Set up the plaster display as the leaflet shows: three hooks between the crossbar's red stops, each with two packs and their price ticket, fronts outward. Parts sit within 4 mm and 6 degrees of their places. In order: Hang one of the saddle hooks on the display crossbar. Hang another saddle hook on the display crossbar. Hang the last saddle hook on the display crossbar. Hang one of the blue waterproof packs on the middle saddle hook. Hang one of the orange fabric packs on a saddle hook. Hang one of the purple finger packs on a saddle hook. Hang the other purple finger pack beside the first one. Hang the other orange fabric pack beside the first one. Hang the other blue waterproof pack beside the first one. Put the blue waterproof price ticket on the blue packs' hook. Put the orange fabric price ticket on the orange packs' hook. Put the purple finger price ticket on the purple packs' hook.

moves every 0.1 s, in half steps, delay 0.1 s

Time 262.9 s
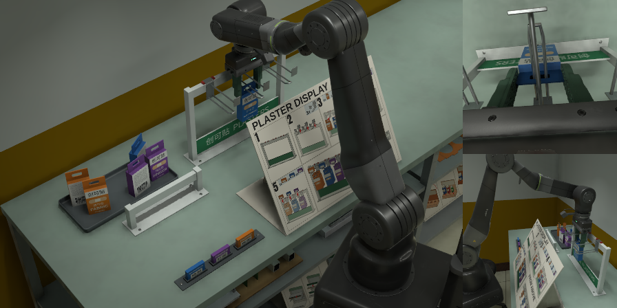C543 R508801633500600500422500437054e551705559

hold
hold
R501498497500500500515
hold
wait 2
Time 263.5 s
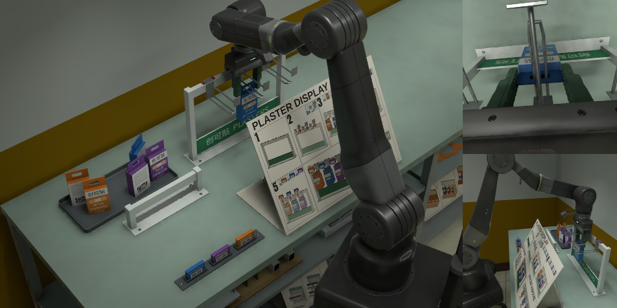C543 R508801633500600500422500437057e551705559

hold
hold
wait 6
R501486497
R501472497
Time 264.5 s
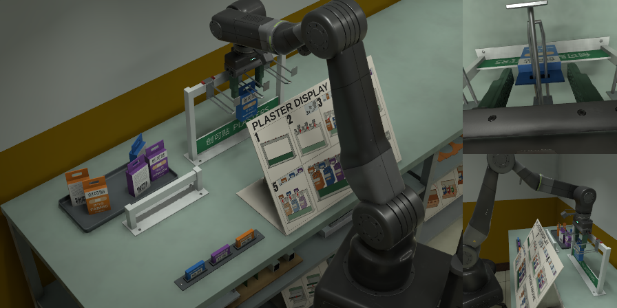C543 R508801633500600500422500437069e551705559

R501454497
R500442496
R490440485
R474446473
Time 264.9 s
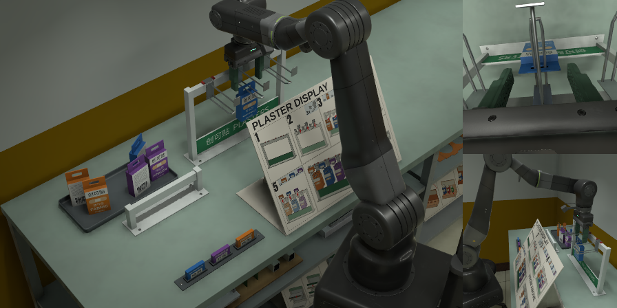C543 R508792633500600500422500437069e552704557

R452452453500502500500
R431458435500504500500
R414470424500508500500
R406488421500512500500
